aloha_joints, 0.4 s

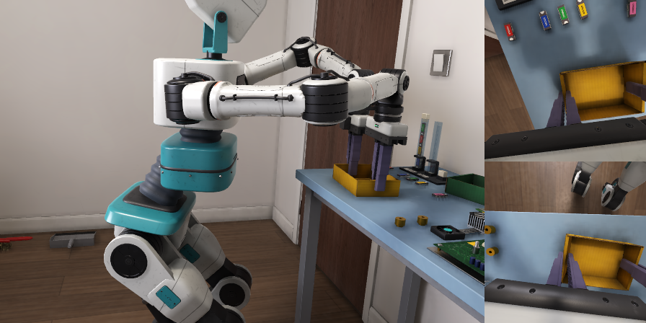R joints 95 24 -87 81 -86 95 -136, 517 -105 31, 0 2 -100, -24 97 2, 12. L joints 116 15 -116 88 117 -74 77, 476 54 25, 0 0 -100, 24 -97 0, 5. Torso joints 208. Base. Camera 259 -1160 328, -8 97 -24, 99 10 5
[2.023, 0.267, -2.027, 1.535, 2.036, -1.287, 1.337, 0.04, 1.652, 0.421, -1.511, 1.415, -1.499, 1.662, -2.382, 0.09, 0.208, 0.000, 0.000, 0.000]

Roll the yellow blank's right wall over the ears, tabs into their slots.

[2.022, 0.265, -2.028, 1.533, 2.035, -1.290, 1.335, 0.00, 1.658, 0.423, -1.515, 1.420, -1.507, 1.669, -2.380, 0.08, 0.208, 0.000, 0.000, 0.000]
